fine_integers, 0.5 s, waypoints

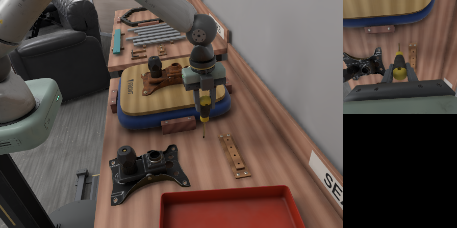R 625 -115 167, 0 0 -100, 100 2 0, 32. Base. Camera 493 -770 624, 4 81 -58, 99 -13 -11
62540,-11523,16730,-21963,-22462,-72,3183,0,0,0

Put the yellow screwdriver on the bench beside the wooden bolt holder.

62689,-22359,7186,-21937,-22529,22,2887,-1,-21,1
